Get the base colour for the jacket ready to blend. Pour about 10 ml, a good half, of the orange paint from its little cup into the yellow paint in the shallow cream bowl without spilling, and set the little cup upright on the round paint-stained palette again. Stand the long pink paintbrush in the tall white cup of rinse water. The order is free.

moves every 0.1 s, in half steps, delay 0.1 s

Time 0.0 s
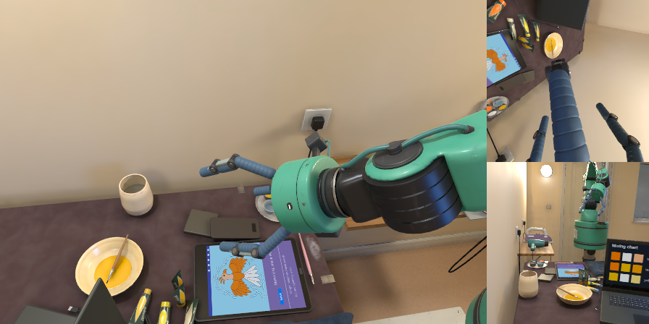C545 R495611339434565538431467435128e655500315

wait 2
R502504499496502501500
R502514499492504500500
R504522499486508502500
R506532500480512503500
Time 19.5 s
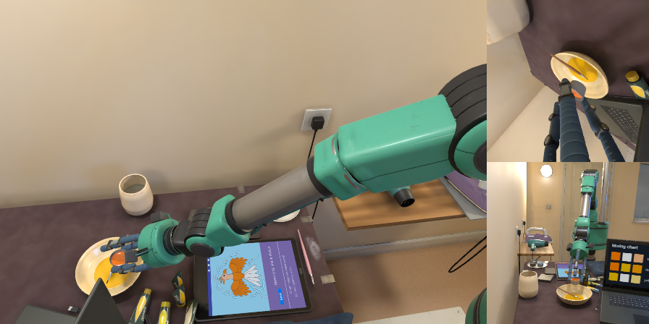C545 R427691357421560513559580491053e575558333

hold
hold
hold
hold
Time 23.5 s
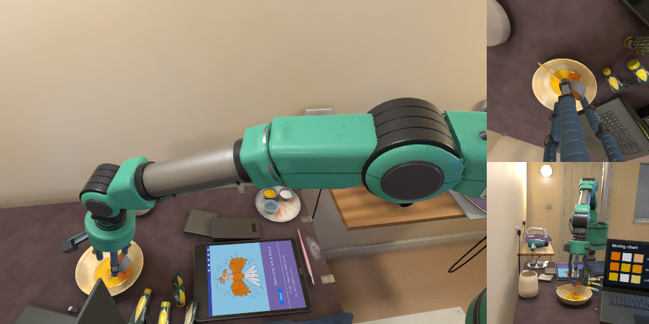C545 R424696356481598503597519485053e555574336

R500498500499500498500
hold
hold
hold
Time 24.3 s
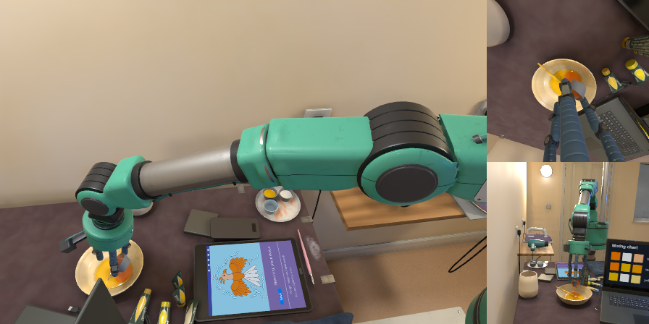C545 R424696356483598503597518485053e554575336

hold
R500500500501500502500
R500500500500500508500
R504500499502500516500
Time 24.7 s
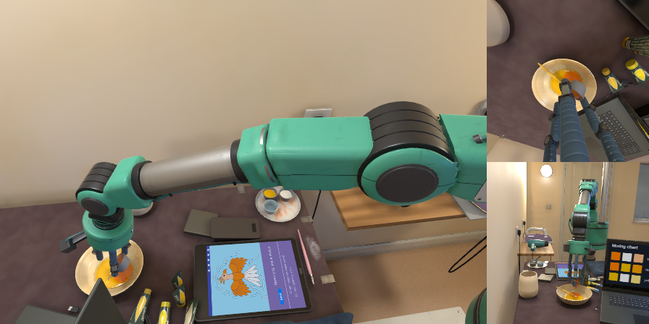C545 R424696356482598503597518485053e554575336

R506500498505500526500
R506500498505500534500
R506498500506500538500
R508494500506500538500
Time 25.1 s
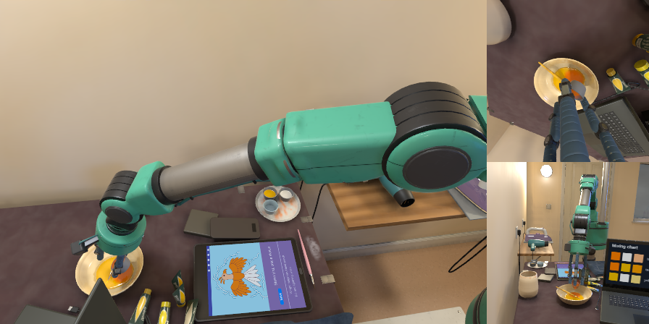C545 R424697356466594505593535485053e560565335

R508488498506500538500
R506486498506500538500
R506484498506500538500
R506486498504500536500
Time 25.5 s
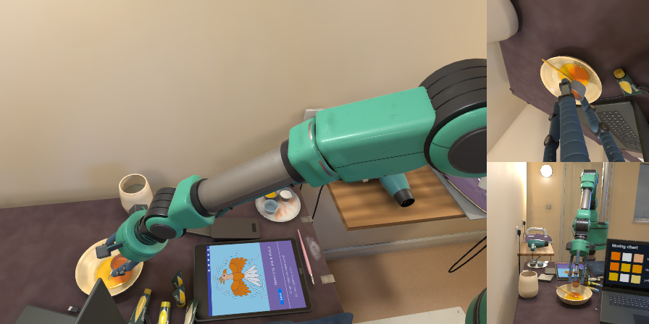C545 R426694356441580510579559488053e569557333

R504486499505500532500
R502490501505500526500
R502494501503500520500
R502494501502500514500
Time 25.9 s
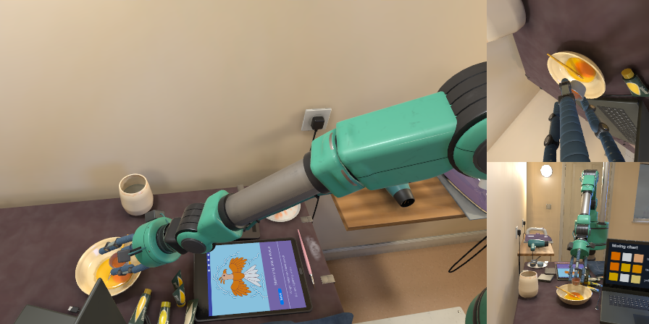C545 R427692355424563512563577490053e576557332

R502498499
R499500498501500502500
hold
R500500500
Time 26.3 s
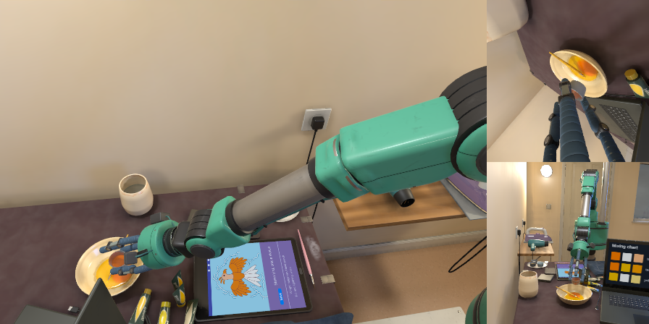C545 R427691356421560513559580491053e576558332

hold
hold
hold
hold
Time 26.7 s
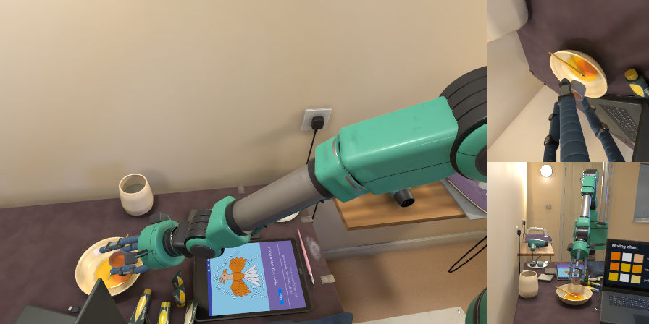C545 R427691356421560512559580491053e576558332

hold
hold
hold
hold
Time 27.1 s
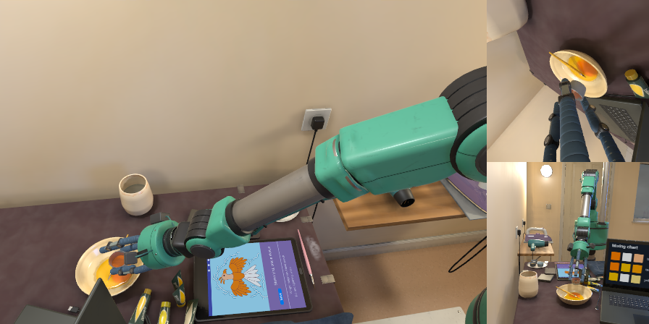C545 R427691356421560513559580491053e576558332

hold
hold
hold
hold
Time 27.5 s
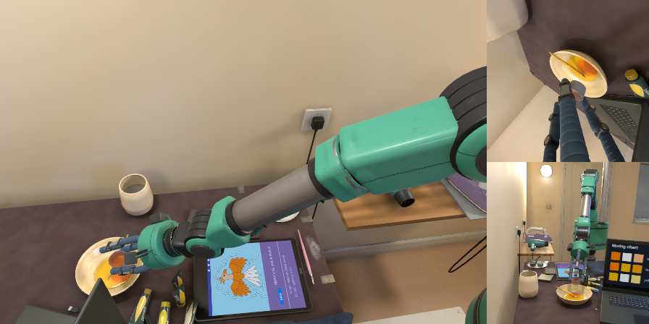C545 R427691356421560513559580491053e576558332

hold
hold
hold
hold
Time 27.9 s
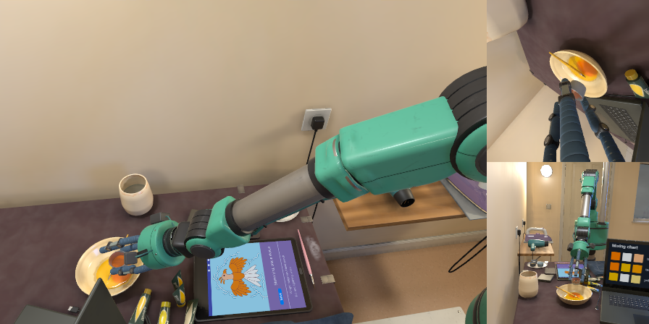C545 R427691356421560513559580491053e576558332

hold
hold
hold
hold
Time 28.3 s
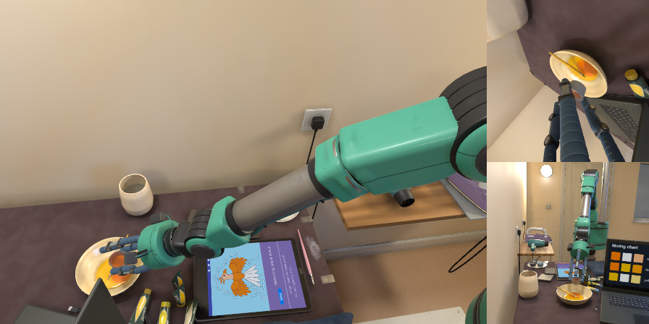C545 R427691356421560513559580491053e576558332

hold
hold
hold
hold
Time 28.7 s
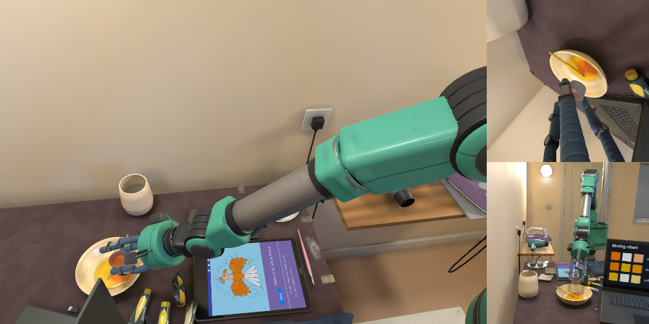C545 R427691356421560513559580491053e576558332

hold
hold
hold
R507494504
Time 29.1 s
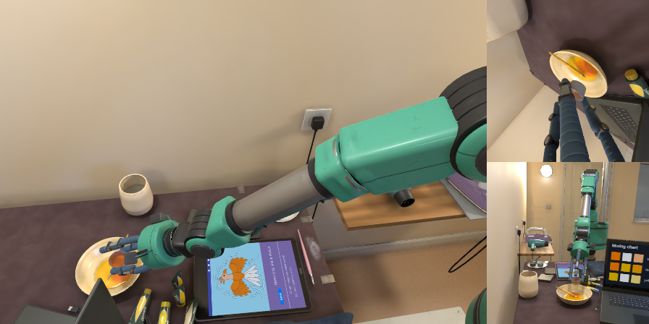C545 R427691356421560513559580491053e576558332

R517490508
R531484514500502500500
R546480523500504500500
R565478534500506500500
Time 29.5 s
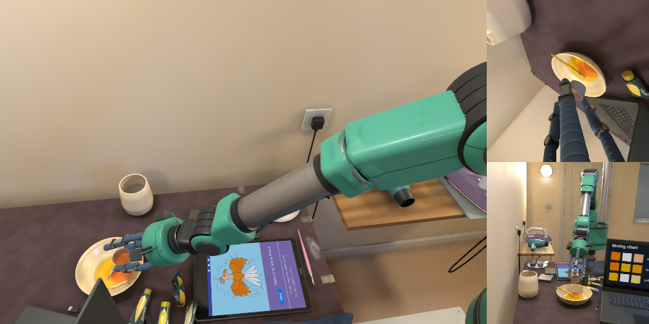C545 R430690357421560513559580491053e578555333

R578478543500506500500
R589486546499508498500
R595490551499510498500
R599492552500510500500
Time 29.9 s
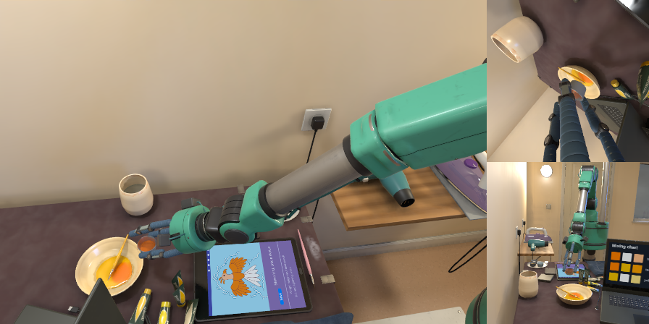C545 R449685366422560517558580487053e590543337

R599496552500512500500
R599498552502516499500
R597500552502518499500
R600502553499518498500
